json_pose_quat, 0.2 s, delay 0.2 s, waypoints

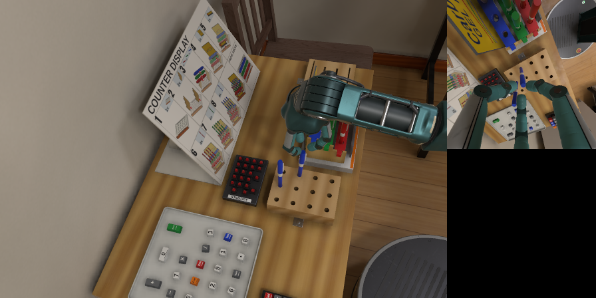R 492 95 176, 0 0 -100, -76 65 0, 19, tips 0 -18 152, 16 9 152, -16 9 152. Base. Camera 261 578 936, 40 -41 -82, -81 -58 -11
{"arm": {"position": [0.492, 0.095, 0.176], "rotation": [0.001, 0.416, -0.909, 0.002], "gripper": 0.019, "thumb": [0.000, -0.018, 0.152], "index": [0.016, 0.009, 0.152], "middle": [-0.016, 0.009, 0.152]}, "base": [0.000, 0.000, 0.000]}

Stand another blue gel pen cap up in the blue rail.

{"arm": {"position": [0.492, 0.095, 0.148], "rotation": [-0.001, 0.416, -0.909, 0.001], "thumb": [0.000, -0.016, 0.152], "index": [0.016, 0.008, 0.152]}}
